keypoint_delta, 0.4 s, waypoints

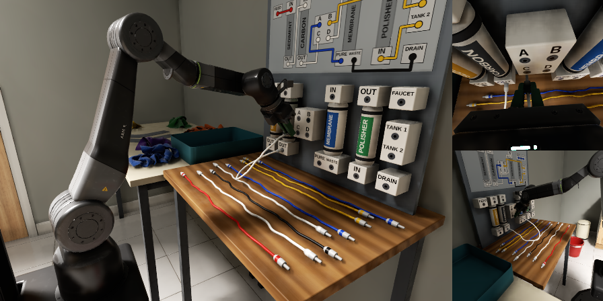R 221 197 881, 55 77 32, 50 0 -87, 12. Base. Camera 1171, 0 29 96, 100 1 0

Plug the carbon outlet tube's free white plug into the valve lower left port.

R512500506506500489493500510 B500500500
